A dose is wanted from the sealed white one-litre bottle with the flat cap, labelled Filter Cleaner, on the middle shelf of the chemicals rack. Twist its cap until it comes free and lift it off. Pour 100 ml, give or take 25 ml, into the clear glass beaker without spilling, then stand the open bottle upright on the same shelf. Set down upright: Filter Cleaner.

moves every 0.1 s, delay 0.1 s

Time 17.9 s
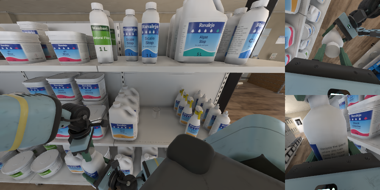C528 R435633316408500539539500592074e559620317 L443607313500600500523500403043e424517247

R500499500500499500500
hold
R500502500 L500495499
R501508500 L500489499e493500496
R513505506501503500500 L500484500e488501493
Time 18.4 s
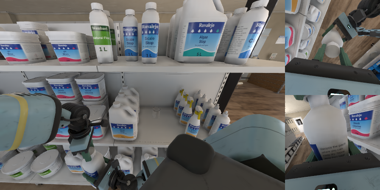C528 R435634316408500538538500592074e559620317 L443607313500600499523499403043e424517247

R529496516501507500500 L500483500e489501494
R541491524500510498500 L501488500e492502497
R546488528499511497500 Le497500498
R548488529498511495500 L500499500
R548488530498511493500
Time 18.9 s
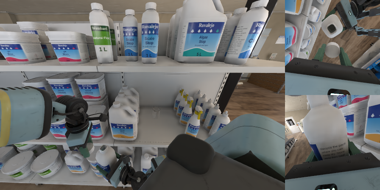C528 R451633325413503550550499587074e571616319 L443600313500600499523499403043e420517245

R548489530497512492500e533469512
R548490531496512492500e530466513
R548490532496512492500e529463512
R547491533496512492500e527461510
R546490534495512492500e525458509
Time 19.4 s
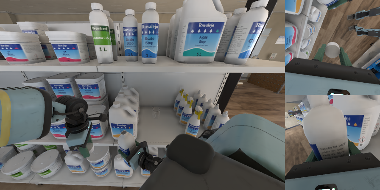C528 R477628341427519566566496575074e589599325 L443600313500600499523499403043e420518245

R546492535495512492500e522456508
R545493538494512492500e519455506
R542492540494512492500e516454505
R540495541494512492500
R539496543494513492500
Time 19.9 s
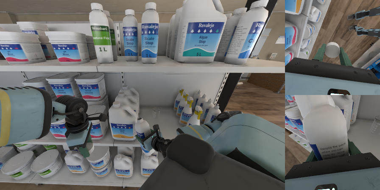C528 R500625361446535577580492559074e600575329 L443600313500600500523500403043e420517245

R536497545493513493500
R534498546493512494500
R532500546492512494500
R530500547492512494500
R528501548492511494500
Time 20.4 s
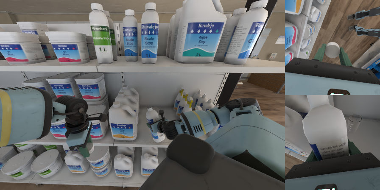C528 R519625385470551581591488541074e604561329 L443600313500600499523499403043e420518245

R527502548492511495500
R525502545492511496500
R523502541493510496500
R520502536494509497500
R517501531494508497500
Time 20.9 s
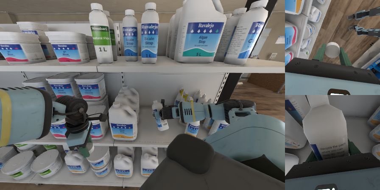C528 R533627410491564576596485524074e601565331 L443600313500600499523500403043e420518245

R511500520496505498500
R505499508498502499500
hold
hold
L500500499
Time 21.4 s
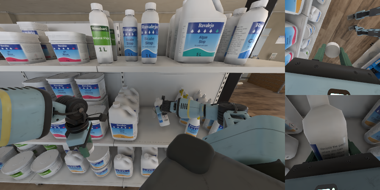C528 R538628419498569573597484517074e598569333 L443600313500600499523499403043e420518245

hold
R500498499
L500500499
hold
hold
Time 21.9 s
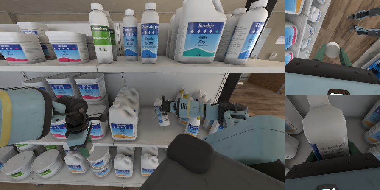C528 R538628419498569573597484517074e598569333 L443601313500600499523499403043e420518245

R504503492492501497500
R509509485485502495500
R508511484483501494500
R505511487483500494500
R503506489482500494500
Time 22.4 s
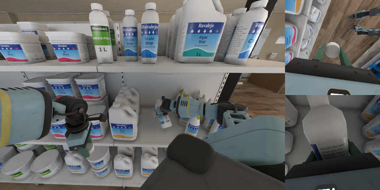C528 R541631415504580561597481519074e597570333 L443601313500600499523500403043e420518245

R502498491483500494500e488504507
R500495494490500497500e492500505
R500496497496500499500
hold
hold
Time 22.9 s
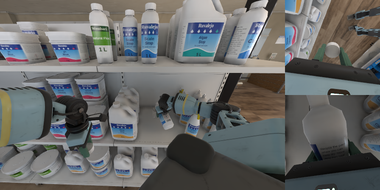C528 R542633412509590542595479523074e592572336 L443601313500600500523500403043e420518245

hold
hold
hold
R499497498
hold
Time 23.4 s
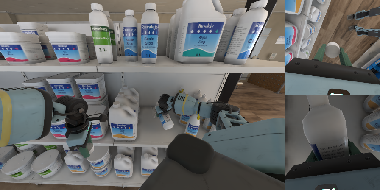C528 R542633411509590542595479523074e592572336 L443601313500600499523499403043e420518245

hold
hold
R501496497495500498500
R502494495491500497500
R501493494489500496500
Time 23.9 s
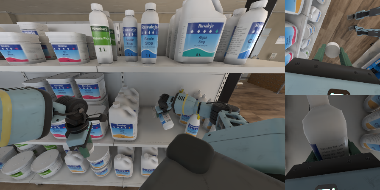C528 R542633411510591540595479524074e592572336 L443601313500600499523499403043e420518245

R502493494489500496500
R501493495489500496500
R501492496490500496500
R500495497493500498500
hold
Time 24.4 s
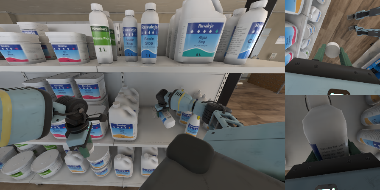C528 R543630408517596521593478528074e585574339 L443601313500600499523499403043e420518245

hold
hold
hold
hold
hold
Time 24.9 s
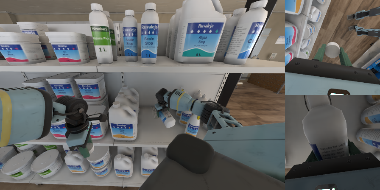C528 R543630408517597519593478528074e585574339 L443601313500600499523499403043e420518245

hold
hold
hold
hold
hold
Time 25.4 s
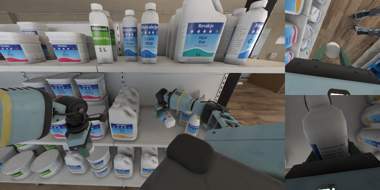C528 R543630408517597519593478528074e585574339 L443601313500600499523499403043e420518245

R500497499
R500497499499500499500
R500497499498500499500
R500497499498500499500
R500497499498500499500
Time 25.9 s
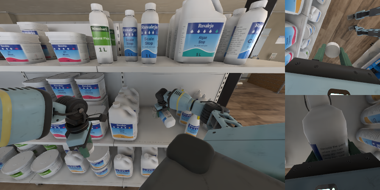C528 R543630408517597518593478529074e584575340 L443601313500600499523499403043e420518245

R500497499498500499500
R500497499
hold
hold
hold
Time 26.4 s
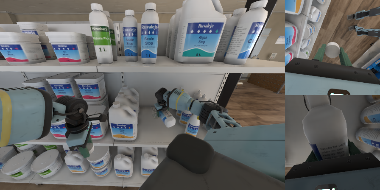C528 R543629408518597516593477529074e583575340 L443601313500600499523499403043e420518245

hold
hold
hold
hold
hold
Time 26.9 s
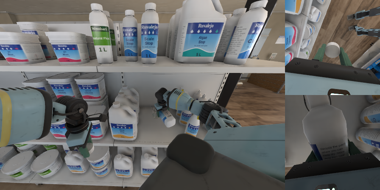C528 R543629408518597516593477529074e583575340 L443601313500600499523499403043e420518245

R499501502507500503500
R498505505515500505500
R498507506518500506500
R497505507517500506500
R497503507517500506500
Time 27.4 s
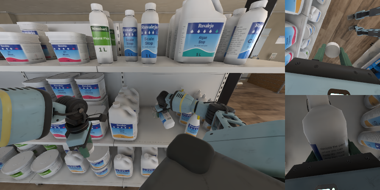C528 R542632410513593534594478525074e590573337 L443601313500600499523499403043e419518245

R496499508517500506500
R496492508517500506500
R496486508517500506500
R496486503517500506500
R495489497516500505500
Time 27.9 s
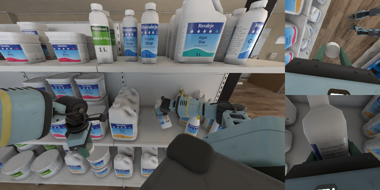C528 R541631415503577563597482518074e597569333 L443601313500600499523499403043e420518245

R495491494515500505500
R495491493515500505500
R495492493515499505500
R495492493515500505500
R495492493515500505500
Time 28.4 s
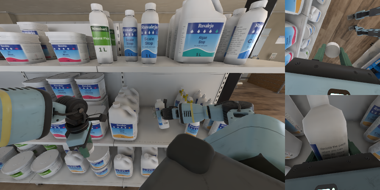C528 R538626413496555584598487513074e601566331 L443601313500600499523499403043e420518245

R494492493516500505500
R495493493516500505500
R495494493515500505500
R496496492515500505500
R496496492516500505500e495516500
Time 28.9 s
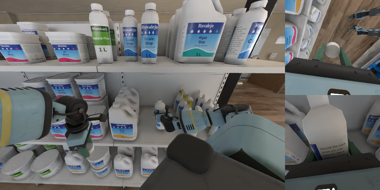C528 R535623410492527596599494510074e601570330 L443601313500600499523499403043e420518245

R495498492516500506500e494520499
R495499493515500505500e493522498
R497504495509500503500e494517498
R499509498e495512499 L500500499
R500510499e497508499
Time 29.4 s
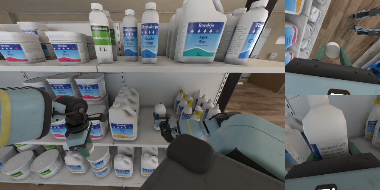C528 R533623406490501600600500510074e599580329 L443600313500600500523500403043e420517245

R500508499e497507499
Re498503500
R500500500
R500499500500500500500
hold
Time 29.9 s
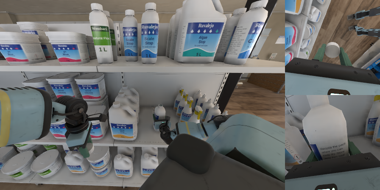C528 R533627406490500600600500510074e598583328 L443600313500600499523500403043e420518245

R500501500501500500536 L499503501500501500500
L494518505500508500500
R500500499 L489534511500515500500
R501500493 L487542514500518500500e492539512
R502499484 L487543515501519500500e492543511
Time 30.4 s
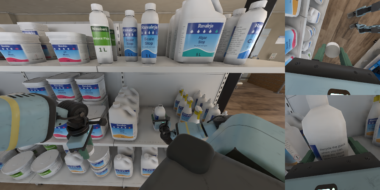C528 R533627406490499600600500510105e597583329 L441608315500600499512499401043e418524248

R504498468 L487542514501519500500
R503497454500499500500 L488539513501520500500e498542508
R500498449499494500500 L492525508501528500500e496532503
R493499450499488499500 L496509503501536500500e495516500
R484499453499485499500 L499499501501540500500
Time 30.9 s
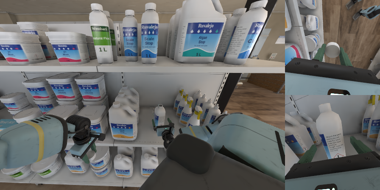C528 R534626388487501599599500513110e602578327 L435628322501600499472500404043e416546252

R475501454498483499500 L501500499500541500500
R465500457498483499500 L500500500500542500500
R460500460498483498500 L499500500500541500500
R457500462498484499500 L500500500500541500500
R456499463499485499500e492520499 L500499500500542500500
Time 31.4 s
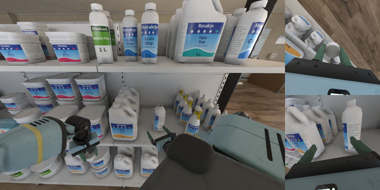C528 R519626364458505591591498542110e604578325 L434628322500600500414500449043e414549252

R455500465499486499500e489523500 L500500500500541499500
R453500467499486499500 L500500500500541499500
R453499468498486499500 L500499500500541500500
R453499469498487499500 L500499500500539500500
R453500469499487499500 L500500500500524500500
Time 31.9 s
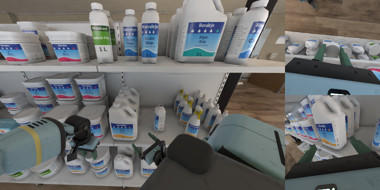C528 R495626345437508577577498564110e598591324 L435628322500600500403500524043e413550251

R453500470499487499500e475526499 L500501500500508500500
R452499470498487499500e472524501
R453499471498488499500e470523500
R453500471498488499500e467523499 L500500500500500500500
R453500472499488500500e465520500
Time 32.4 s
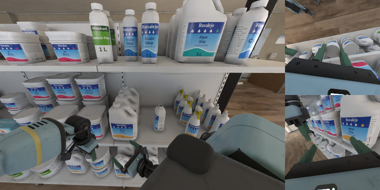C528 R469626329421512560561499579110e584605323 L434628322500600500410500544043e413551251

R452501471498488499500e463518500
R456499473498489499500e464514500
R473499483499493499500
hold
hold
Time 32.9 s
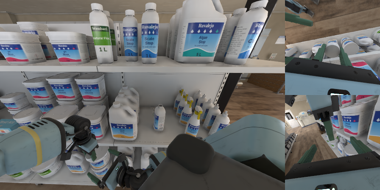C528 R447625316412514545545500589110e566614323 L434628322500600500410500544043e413551251

hold
R500500500
hold
hold
R500501501 L500499501
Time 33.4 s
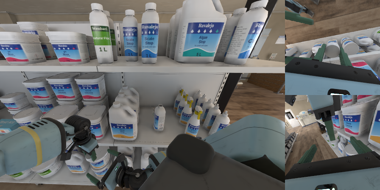C528 R447625316411514544545500590110e566614323 L434628322500600500410500544043e413551251

hold
hold
hold
R482498509500500500465
R464497518
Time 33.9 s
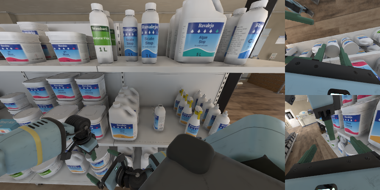C528 R447626316411514544545500590110e566614323 L434628322500600500410500544043e413551251

R460497521e466500507
R468499516e473498506
R482500509e484499503
R494499503e495499501
hold
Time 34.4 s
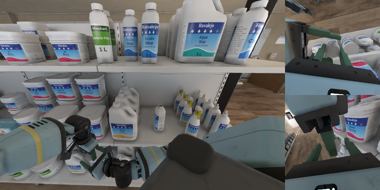C528 R431625324411514544545500590075e553614325 L434628322500600500410500544043e413551251

L500500500
R500501500500500500463
hold
hold
hold
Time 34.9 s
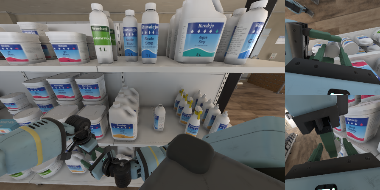C528 R430625324411514544544500590058e552614325 L434628322500600500410500544043e413551251

hold
hold
hold
hold
L500500501500500500532
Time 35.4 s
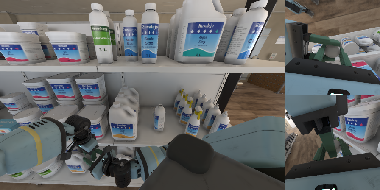C528 R430625324411514544545500589044e552614325 L434628322500600500410500544043e413551251

hold
hold
hold
hold
hold
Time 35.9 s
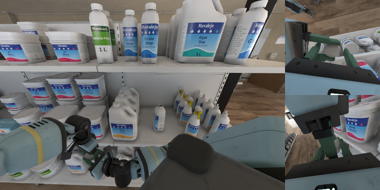C528 R430625324411514544544500590044e552614325 L434628322500600500410500544075e413551251

L500499500
L500498500
R501502500 L500489500
R501506500 L500475500
R510509505500503500500 L498464496
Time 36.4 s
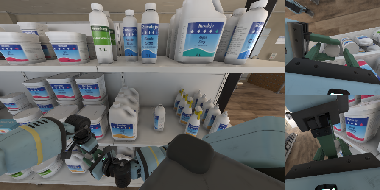C528 R430625324411514544544500590044e552615325 L434626322500600500410500544075e413550251

R526509513500508500500 L494461489
R541509519500512500500e529500496 L489464480
R548509523500515500500e533498496 L483470471e474473474
R549509524500516500500e532497494 L485481473e478480476
R549509525501516500500e531495494 L492491486
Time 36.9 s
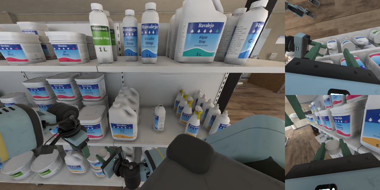C528 R446630331419515557558500582044e564615322 L430608314500600500410500544075e405537243

R549510526501516500500e529494495
R549511527500516500500e527493495
R548510527500516501500e525491496
R547510528500516500500e522490497
R547511530500516500500e519491498
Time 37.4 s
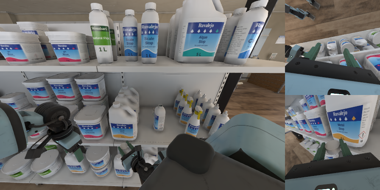C528 R472635345439514578579500562044e579611320 L428605311500600500410500544075e402535240

R546512532500516500500e516491499
R544512534500517500500e513492499 L500500500
R542511536500517500500e509493500
R538512536500516499500e506495500
R533512536500515499500e502498501
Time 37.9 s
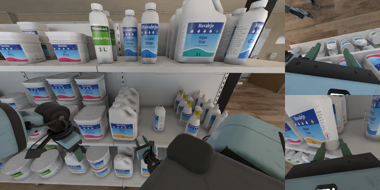C528 R496641363465514593593501536044e588606320 L428605311500600500410500544075e402535240

R527510533500513500500e499499501
R523509530500512500500e497501502
R516506522500508500500
R507504510
R501500502500501500500
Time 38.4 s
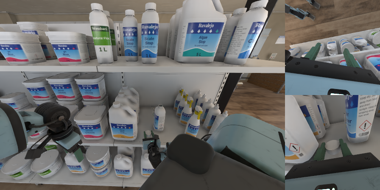C528 R511646379486514598599500514044e588605320 L428606311500600500410500544075e402535240

hold
hold
R500512500
R500523500
R500522499
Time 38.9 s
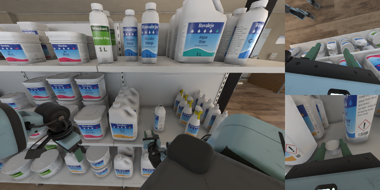C528 R511648380487514598599500513044e587606320 L428605311500600500410500544075e402535240

R500513499
R500506500
R500502500
hold
hold
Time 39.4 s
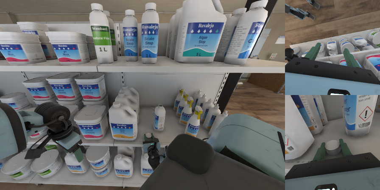C528 R511654380487513598599500513044e585609318 L428605311500600500410500544075e402535240

R500501500499500500531
hold
R500499500
R500497499
R501492493
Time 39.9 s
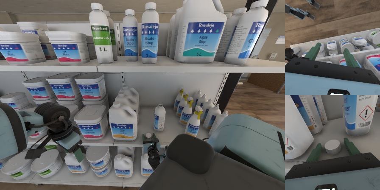C528 R511654380487514598599500513075e585609318 L428605311500600500410500544075e402535240

R502487484
R504480470
R505475458e513493497
R506474452501500500500e512495495
R506476454e510498493
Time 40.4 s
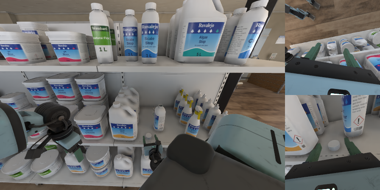C528 R512646367487515598599500513075e590607317 L428605311500600500410500544075e402535240

R504485472
R502494490
hold
hold
hold
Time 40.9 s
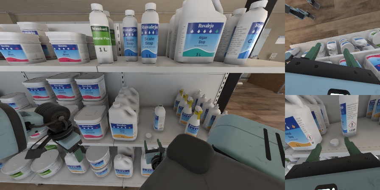C528 R514640355487514598599500513075e593606315 L428606311500600500410500544075e402535240

hold
hold
hold
hold
hold
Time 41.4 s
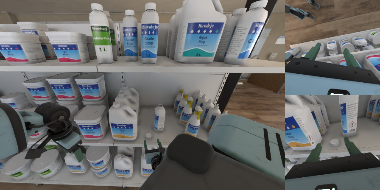C528 R514640355487514598599500513075e593606315 L428606311500600500410500544075e402535240

hold
hold
hold
hold
hold
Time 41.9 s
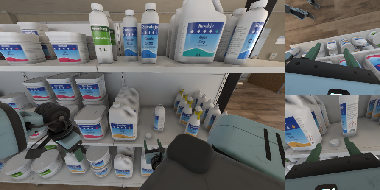C528 R514640355487514598599500513075e593606315 L428606311500600500410500544075e402535240

hold
hold
hold
hold
hold
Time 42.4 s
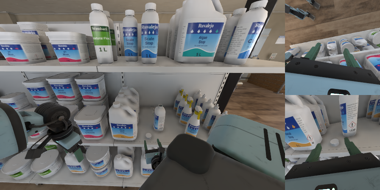C528 R514640355487514598599500513075e593606315 L428606311500600500410500544075e402535240

done
